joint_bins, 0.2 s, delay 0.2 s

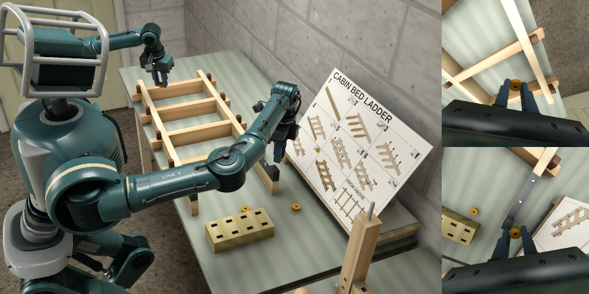R joints 95 9 -82 51 88 -100 -92, 593 -79 133, 0 0 -100, 73 69 0, 23. L joints 97 88 -82 113 85 -100 72, 376 460 134, 13 15 -98, -75 66 0, 22. Torso joints 267. Base. Camera 66 -1011 964, 28 75 -60, 94 -35 0

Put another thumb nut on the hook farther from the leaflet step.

129 114 127 118 128 128 104 3 145 111 112 146 136 127 163 0 127 128 128 128
